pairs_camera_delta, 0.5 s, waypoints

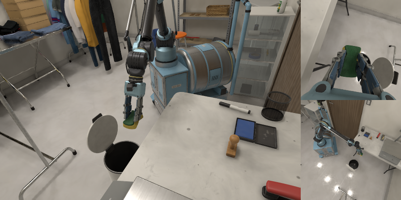R -84 71 856, -11 97 21, -90 -18 39, 39. Camera 1295, -8 -81 -58

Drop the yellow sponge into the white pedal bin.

position x=-45 y=+75 z=+100 rotation rx=+0.5 ry=+0.6 rz=+0.5 grip=-2
